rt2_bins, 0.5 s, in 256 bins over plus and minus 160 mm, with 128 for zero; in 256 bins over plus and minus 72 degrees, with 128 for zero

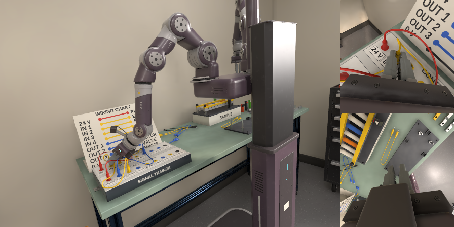R 299 -400 1179, 1 0 -100, -70 -71 -1, 13. L 254 601 895, 60 51 -62, 64 -76 -1, 11. Base. Camera -532 777 1240, 82 -54 -22, -57 -82 -12

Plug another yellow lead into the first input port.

0 128 127 128 128 128 128 220 128 126 120 128 128 128 255 128 128 128
